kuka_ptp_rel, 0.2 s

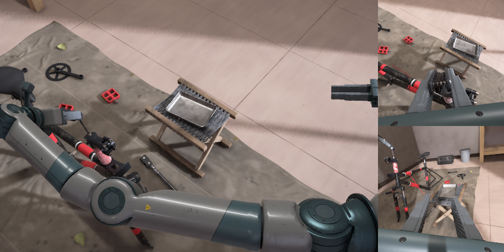R joints 25 23 -13 101 -94 66 -28, 650 -87 586, 33 91 -26, 85 -41 -33, 45. L joints 68 77 -46 36 111 -87 -48, 554 815 690, 59 -36 -73, -20 -93 29, 28. Torso joints 341. Camera -166 537 1596, 58 -7 -81, -11 -99 1

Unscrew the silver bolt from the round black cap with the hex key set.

R: PTP_REL {A1 -0.34, A2 -0.11, A3 0.00, A4 -0.33, A5 0.08, A6 -0.15, A7 -0.68}
L: PTP_REL {A1 -2.19, A2 1.38, A3 0.10, A4 3.15, A5 1.31, A6 2.41, A7 2.67}
L: GRIP(0.0)
SET_torso({t1 4.8})
